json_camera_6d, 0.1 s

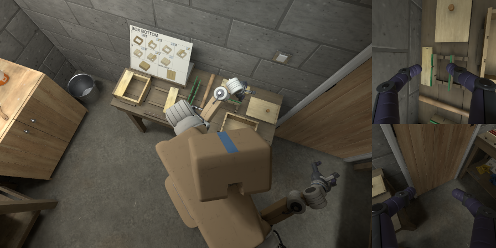R 655 216 989, 64 -31 70, 62 74 -25, 59, tips 0 -38 146, 0 38 147. L 345 -190 1245, 46 -3 89, -22 97 14, 40, tips 0 28 146, 0 -28 147. Base. Camera 1385, -1 -31 -95
{"right": {"position": [0.655, 0.216, 0.989], "rotation": [0.443, -0.596, -0.670, 0.623, 0.741, -0.248], "gripper": 0.059, "thumb": [0.000, -0.038, 0.146], "index": [0.000, 0.038, 0.147]}, "left": {"position": [0.345, -0.190, 1.245], "rotation": [0.862, 0.259, -0.435, -0.220, 0.965, 0.140], "gripper": 0.040, "thumb": [0.000, 0.028, 0.146], "index": [0.000, -0.028, 0.147]}, "base": [0.000, 0.000, 0.000]}

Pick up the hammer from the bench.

{"right": {"position": [0.655, 0.216, 0.988], "rotation": [0.443, -0.596, -0.670, 0.623, 0.742, -0.248], "gripper": 0.059, "thumb": [0.000, -0.038, 0.146], "index": [0.000, 0.037, 0.147]}, "left": {"position": [0.295, -0.197, 1.291], "rotation": [0.778, 0.557, -0.290, -0.543, 0.829, 0.134], "gripper": 0.039, "thumb": [0.000, 0.029, 0.147], "index": [0.000, -0.028, 0.147]}, "base": [0.000, 0.000, 0.000]}
